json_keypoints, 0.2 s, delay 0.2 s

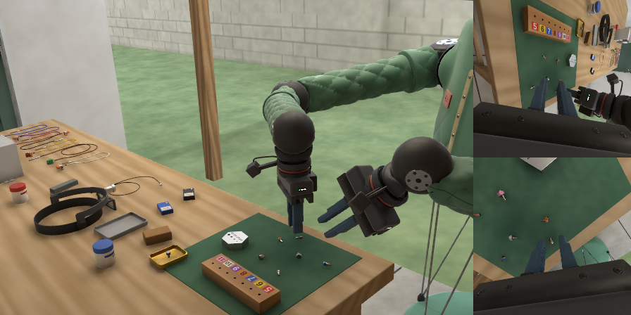R 639 397 36, 0 0 -100, 19 -98 0, 24. L 595 562 121, 60 -41 -68, 30 -67 68, 18. Camera 731 1360 568, 2 -93 -36, -100 0 -7
{"right": {"points": [639.0, 396.6, 156.3, 635.3, 417.9, 36.3, 643.4, 375.2, 36.3]}, "left": {"points": [522.5, 611.6, 202.6, 600.8, 549.0, 133.8, 589.3, 574.9, 107.9]}}

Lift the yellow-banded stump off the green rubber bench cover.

{"right": {"points": [638.5, 398.0, 156.6, 635.0, 419.3, 36.5, 643.1, 376.5, 36.6]}, "left": {"points": [521.5, 613.4, 201.7, 599.6, 550.6, 133.0, 588.1, 576.5, 107.0]}}
